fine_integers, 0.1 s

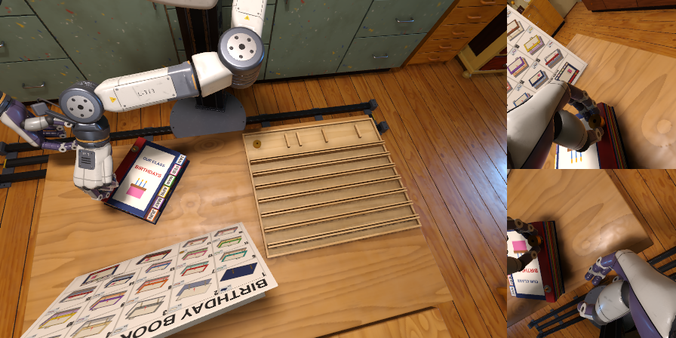R 539 -181 101, -34 84 -43, 45 -25 -85, 36, tips 15 22 125, 24 73 126, 6 72 125, -10 40 67, -21 39 60. L 652 -79 72, 0 0 -100, -100 4 0, 17, tips 16 -31 124, 24 -64 126, 6 -61 125, -10 -43 56, -22 -42 51. Base. Camera 815 269 656, -40 3 -92, -11 99 8
53911,-18098,10148,-18843,-7108,380,3571,1509,2167,12456,2350,7251,12584,640,7225,12502,-974,4031,6661,-2137,3906,5992,65248,-7905,7177,21711,-22703,22,1668,1572,-3057,12410,2418,-6351,12558,562,-6099,12508,-1004,-4307,5594,-2174,-4177,5101,0,0,0

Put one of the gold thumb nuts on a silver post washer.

53935,-18089,10139,-18843,-7108,379,3583,1527,2150,12473,2325,7202,12517,637,7203,12539,-976,4035,6666,-2105,3980,5945,65230,-7920,7569,21701,-22712,22,180,1792,-4467,12001,2243,-5336,12252,550,-5575,12309,-1011,-4271,5591,-2130,-4153,5122,-1,1,1
